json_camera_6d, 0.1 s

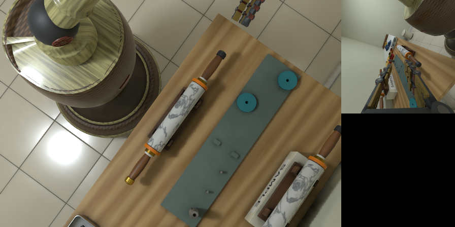R 207 -269 1169, -48 84 26, -17 -38 91, 40. Base. Camera 1352, -1 -9 -100
{"arm": {"position": [0.207, -0.269, 1.169], "rotation": [-0.859, -0.393, -0.327, -0.173, -0.379, 0.909], "gripper": 0.040}, "base": [0.000, 0.000, 0.000]}

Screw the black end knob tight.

{"done": true}
